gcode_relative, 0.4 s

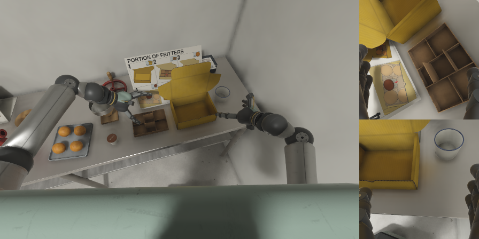R 532 -260 999, 70 29 -65, 35 -94 -5, 126, tips 0 -75 145, 23 74 147, 0 74 147, -23 74 147. L 566 175 981, 21 -63 -75, -81 32 -49, 126, tips 0 76 145, 23 -74 147, 0 -74 147, -23 -74 147. Base. Camera 122 -1 1616, 51 -1 -86, -2 -100 0

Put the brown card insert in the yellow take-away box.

T2 G91 G1 X-0.3 Y-0.6 Z-15.8 A-1.6 B14.4 C13.8 S126.1
